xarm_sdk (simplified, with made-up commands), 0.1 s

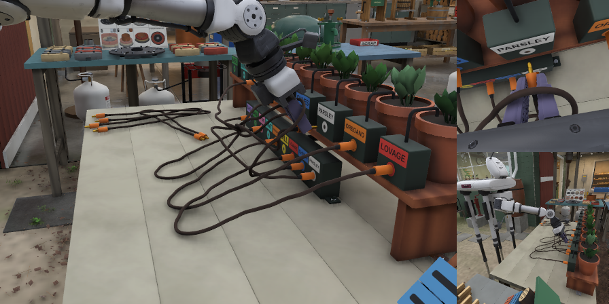R 876 -224 144, 54 0 -84, 0 -100 0, 12. Base. Camera 545 -944 388, 24 90 -36, 97 -26 0
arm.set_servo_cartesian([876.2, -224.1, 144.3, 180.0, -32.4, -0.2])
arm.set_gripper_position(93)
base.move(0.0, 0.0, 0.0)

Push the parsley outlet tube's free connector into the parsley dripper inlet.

arm.set_servo_cartesian([881.4, -224.4, 144.4, 179.6, -31.8, 0.0])
arm.set_gripper_position(0)
